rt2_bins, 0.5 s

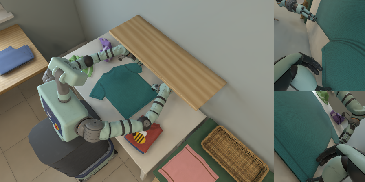R 668 -181 19, 17 0 -99, 0 100 0, 40, tips 13 13 104, 18 66 105, 3 65 105. L 744 117 19, 42 4 -91, -21 98 -5, 40, tips 12 -13 104, 18 -66 105, 4 -66 105. Base. Camera 66 -651 1276, 34 39 -86, 76 -65 0

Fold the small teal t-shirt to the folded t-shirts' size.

0 129 128 124 128 128 128 125 128 128 128 128 128 128 128 128 128 130 128 124 128 128 128 127 128 128 128 128 128 128 128 128 128 128 128 128
